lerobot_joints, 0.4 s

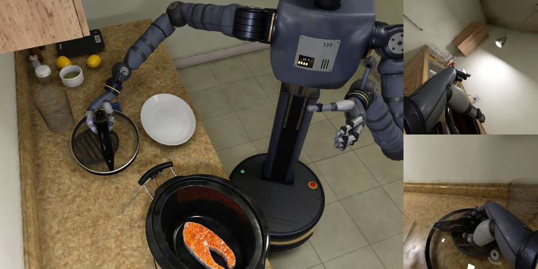R joints 118 122 -133 87 -68 15 -167, 373 -683 83, 63 31 -71, 54 -83 11, 26, tips 15 25 124, 20 70 126, 4 61 125, -12 60 122, -27 62 109. L joints 33 17 -35 141 -9 -64 118, 492 17 430, 53 -84 8, -82 -54 -19, 96, tips 15 12 123, 21 -106 124, 4 -106 125, -13 -107 122, -28 -104 102. Torso joints 807. Camera 1141 -123 1082, -63 -16 -76, -24 97 -1
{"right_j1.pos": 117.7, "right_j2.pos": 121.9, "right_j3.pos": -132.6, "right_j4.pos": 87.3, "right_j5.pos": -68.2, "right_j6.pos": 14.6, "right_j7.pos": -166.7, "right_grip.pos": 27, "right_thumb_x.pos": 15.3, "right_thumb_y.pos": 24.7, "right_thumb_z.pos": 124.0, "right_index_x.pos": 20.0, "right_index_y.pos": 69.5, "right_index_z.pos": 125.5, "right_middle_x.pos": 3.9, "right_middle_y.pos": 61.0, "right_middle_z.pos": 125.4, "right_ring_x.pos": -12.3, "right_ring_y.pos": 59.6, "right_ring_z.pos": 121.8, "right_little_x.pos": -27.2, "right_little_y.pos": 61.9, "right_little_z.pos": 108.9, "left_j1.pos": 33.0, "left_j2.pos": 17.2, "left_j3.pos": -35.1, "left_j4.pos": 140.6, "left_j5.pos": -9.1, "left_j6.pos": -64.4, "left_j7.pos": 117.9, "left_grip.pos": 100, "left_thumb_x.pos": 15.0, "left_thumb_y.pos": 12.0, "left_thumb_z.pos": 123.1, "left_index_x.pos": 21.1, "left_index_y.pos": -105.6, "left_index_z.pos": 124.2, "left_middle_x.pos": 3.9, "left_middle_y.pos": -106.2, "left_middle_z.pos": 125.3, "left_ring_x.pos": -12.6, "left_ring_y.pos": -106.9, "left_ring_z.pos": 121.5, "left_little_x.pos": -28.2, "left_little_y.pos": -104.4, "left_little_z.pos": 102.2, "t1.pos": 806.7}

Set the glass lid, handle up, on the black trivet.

{"right_j1.pos": 121.2, "right_j2.pos": 123.1, "right_j3.pos": -134.3, "right_j4.pos": 86.5, "right_j5.pos": -70.3, "right_j6.pos": 15.4, "right_j7.pos": -167.1, "right_grip.pos": 11, "right_thumb_x.pos": 17.6, "right_thumb_y.pos": 48.8, "right_thumb_z.pos": 116.9, "right_index_x.pos": 20.9, "right_index_y.pos": 54.4, "right_index_z.pos": 121.3, "right_middle_x.pos": 3.9, "right_middle_y.pos": 54.0, "right_middle_z.pos": 121.4, "right_ring_x.pos": -12.3, "right_ring_y.pos": 59.6, "right_ring_z.pos": 121.8, "right_little_x.pos": -28.2, "right_little_y.pos": 60.9, "right_little_z.pos": 108.9, "left_j1.pos": 32.7, "left_j2.pos": 17.2, "left_j3.pos": -35.2, "left_j4.pos": 140.6, "left_j5.pos": -9.3, "left_j6.pos": -64.2, "left_j7.pos": 118.0, "left_grip.pos": 100, "left_thumb_x.pos": 15.0, "left_thumb_y.pos": 12.0, "left_thumb_z.pos": 123.1, "left_index_x.pos": 21.1, "left_index_y.pos": -105.6, "left_index_z.pos": 124.2, "left_middle_x.pos": 3.9, "left_middle_y.pos": -106.2, "left_middle_z.pos": 125.3, "left_ring_x.pos": -12.6, "left_ring_y.pos": -106.9, "left_ring_z.pos": 121.5, "left_little_x.pos": -28.2, "left_little_y.pos": -104.4, "left_little_z.pos": 102.2, "t1.pos": 807.5}
